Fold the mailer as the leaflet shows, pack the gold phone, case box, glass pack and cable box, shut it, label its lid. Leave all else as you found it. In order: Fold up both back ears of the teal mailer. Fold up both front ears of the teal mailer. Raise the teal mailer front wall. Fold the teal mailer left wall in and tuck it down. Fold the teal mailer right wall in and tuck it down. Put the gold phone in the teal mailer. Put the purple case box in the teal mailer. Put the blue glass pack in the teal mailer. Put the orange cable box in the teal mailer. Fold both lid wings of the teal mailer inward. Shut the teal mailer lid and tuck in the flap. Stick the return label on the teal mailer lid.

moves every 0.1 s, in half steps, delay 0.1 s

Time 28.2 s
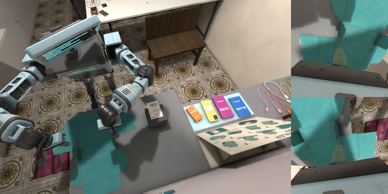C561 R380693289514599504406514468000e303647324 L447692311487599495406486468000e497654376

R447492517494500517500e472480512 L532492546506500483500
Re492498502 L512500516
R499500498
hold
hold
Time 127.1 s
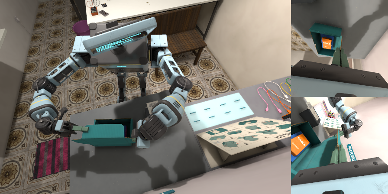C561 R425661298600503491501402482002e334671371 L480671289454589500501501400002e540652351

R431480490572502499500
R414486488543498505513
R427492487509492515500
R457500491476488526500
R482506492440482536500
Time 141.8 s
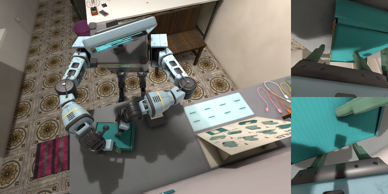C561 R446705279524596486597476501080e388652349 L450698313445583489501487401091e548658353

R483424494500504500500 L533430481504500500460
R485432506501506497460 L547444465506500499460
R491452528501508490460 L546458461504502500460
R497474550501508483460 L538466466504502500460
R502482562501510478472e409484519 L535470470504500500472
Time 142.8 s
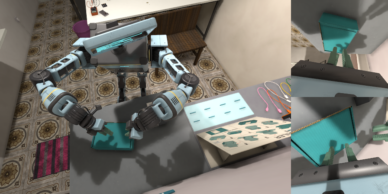C561 R444684304548585481585449485035e353641361 L473672296445584498498497400018e547649354

R536492600502516464500 L519486484
R551496593500516465500
R562498584501516467500e487490513
R570498575502514468500
R572502567503512470500e519516482
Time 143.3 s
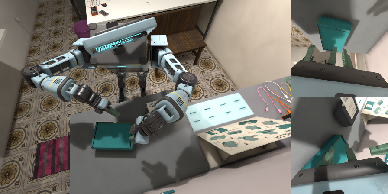C561 R455683327568568473563427475035e344641367 L477669293445584499498498400018e546648354

R573504561502512471500e530556464
R576504557502514471500e539590451
R580502560500514469500e560618448
R582502560502514468500e581648452
R582498560501514467500e599668467
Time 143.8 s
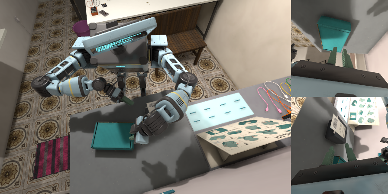C561 R476683345581548466538413468035e354658357 L477669293446584499498498400018e546648354

R582500560499516468500e621674489
R573500552499514470500e618652511
R541498529500508484500e569586515
Re520528507
R500500500499500498500
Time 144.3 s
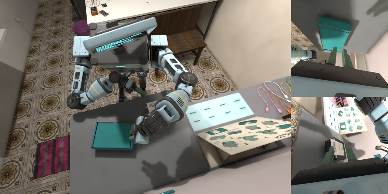C561 R495682359586527456511407464035e381696355 L477669293446584499498498400018e546648354

R500502500
R501502502500500500500
hold
hold
hold
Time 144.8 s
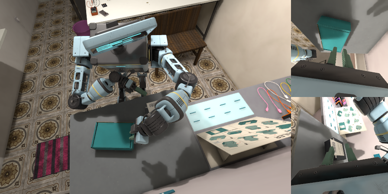C561 R494683359586526456510407464035e381696355 L477669293446584499498498400018e546648354

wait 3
R525540495502490496500e501554525
R546576484502480492487e500602551
R547564465502484492500e508590549
R532532453500492496466e517552532
R517508466e516526519
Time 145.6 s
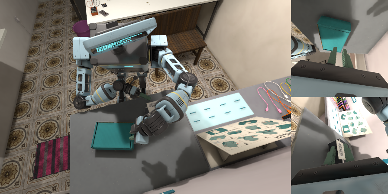C561 R502694355591524465510407463022e382711362 L477669293446584499498498400018e546648354

R506504475e512516512
R505498492e512512509
R500496500e510512508
hold
hold
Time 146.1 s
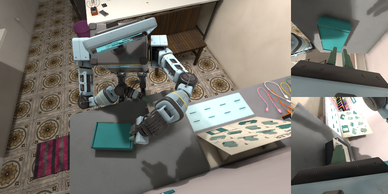C561 R504694351591523466510407464000e385716366 L477669293446584499498498400018e546648354

hold
R500500500
R499498505
R491496524
R483496542500500500528
R485510534
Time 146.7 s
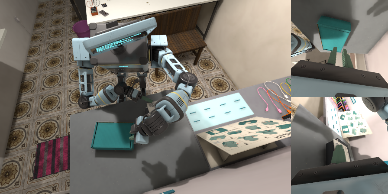C561 R503693353591523466510407464000e385717366 L477669293446584499498498400018e546648354

R497522514
R506516490e507522519
R509506476
R512500470
R510498471
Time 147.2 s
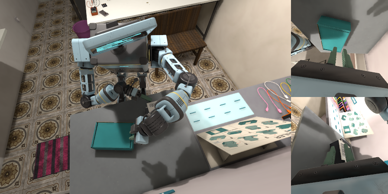C561 R503696355591523466510407464028e385722371 L477669293446584499498498400018e546648354

R507498480
hold
hold
hold
hold
R500496500500500500472
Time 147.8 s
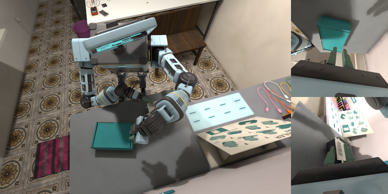C561 R504696351591523466510407464028e386721369 L477669293446584499498498400018e546648354

R500492500
R500490500
R500490500
R500494500
hold
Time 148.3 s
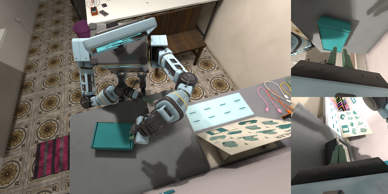C561 R504694351591523466510407464000e387720369 L477669293446584499498498400018e546648354

hold
hold
R502472499e507480484
R501440497e517462469
R497418499e521450462
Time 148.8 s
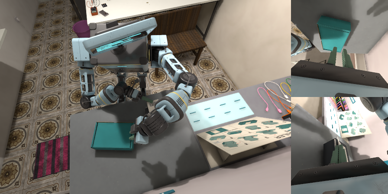C561 R504687350591523466510407464000e388716365 L477669293446584499498498400018e546648354

R487414498e515448463
R457436479500506500500e480462477
R422470455503510501500e439480492
R404494441503512501500e414496507
R403504439500512500500e409500515
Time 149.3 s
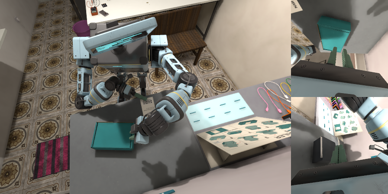C561 R492674344589524461508408462000e384708360 L477669293445584499498498400018e546648354

R405508438500514500500e408498522
R405510438502514499500e410496528
R405508438502512499500e413492530
R403510439503512501500e417490533 L494504501
R405510438503512501500e421486535 L462516511
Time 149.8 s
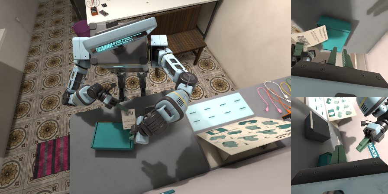C561 R466677327584524451503408461000e359707366 L477669293445584499498498400018e546648354

R405508438500512500500e427484538 L426532521
R403508439500512500500e432482538 L409540526
R410508442502512499500e443482534 L414538523e467508487
R444506464500508500500 L448524514e481500495
Le495500499
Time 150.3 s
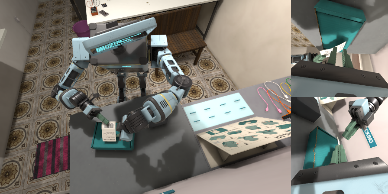C561 R440679310578525442499409459000e339702377 L457678298446584499498498400018e539650351

hold
R503500501
R500504500504500500500 L495504499
R499526503516500500500 L470518497
R500552507530500499500 L445532493
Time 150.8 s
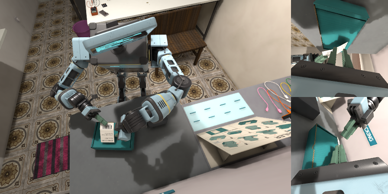C561 R440680310578526443499410457000e339701377 L456679298446584499498498400018e539650351

R499564510535498500500 L433540489500498500500
R499560510535498500500 L434542490
R500536507522500501500 L453552495
R499512503507500500500 L473562497
L488554500
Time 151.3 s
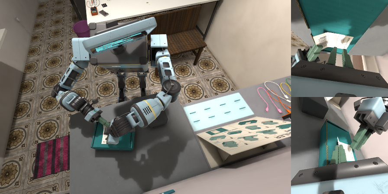C561 R440693313578540452499423436000e339704379 L441691296446584499499498400018e527655348

L494536501
R500498500 L498516501
hold
L500514500
hold
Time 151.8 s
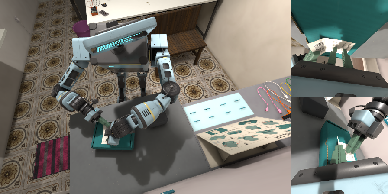C561 R440693313578540452499424436000e339704379 L440696296445584498499498400018e526659347

R500498500500500500516
R497496502
R492490510
R492468533
R489452548500498500500e475474505 L501510497
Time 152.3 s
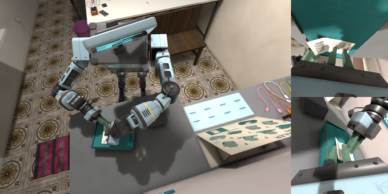C561 R439690316578540452499423436016e337703379 L439696296445584499499498400018e526659347

R459454541e456464524 L500494500
R424466522e438462548 L500476504
R406472514 L499472526
R412474513 L502486550e537480508
R447484508 L503498561
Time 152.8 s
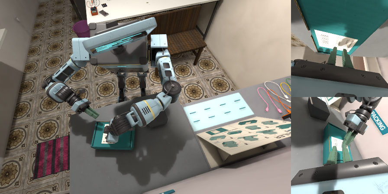C561 R422680322578539452499423436016e325694388 L439693300446584499499498400018e528657348

R482494501 L501506557
L500526535
L501540513501500502500
L500530504
hold
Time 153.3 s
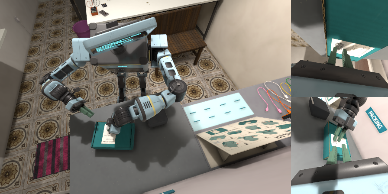C561 R418679323579539452500423436016e321692393 L439697310445583498500497400018e536657349

hold
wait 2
R499500498500500500540 L509474495501500497540
R499500498500500500540 L523436491501500497540
R500500500500500500540 L546416487500500500534
L570428489
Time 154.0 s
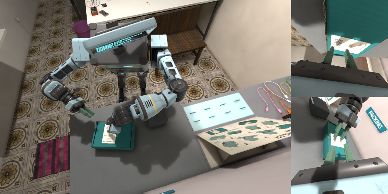C561 R418679323579539452499423436035e321692393 L442690309445584498500498400041e536654350

L581436487
L576444487
R500500500 L547464493
hold
hold
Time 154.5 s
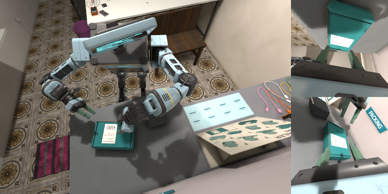C561 R418679323579540452500423436060e321692393 L460674306445583498499498400061e547649354

hold
hold
L500500500
hold
hold
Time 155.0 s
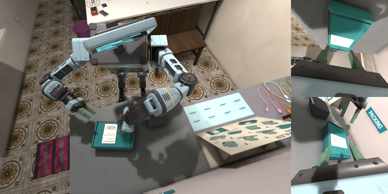C561 R418679323579540452500423436060e321692393 L460674306445584498499498400061e547649354

hold
hold
hold
hold
hold
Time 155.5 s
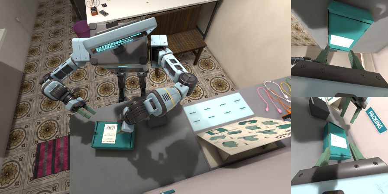C561 R418679323579540452500423436060e321692393 L460674306445584498499498400061e547649354

done
